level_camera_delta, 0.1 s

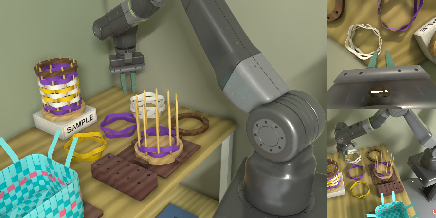R -138 529 1141, 0 100 0, -96 0 -28, 20. Camera 613, -2 47 88, 100 4 0

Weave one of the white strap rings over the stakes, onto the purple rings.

R507520497500491500500
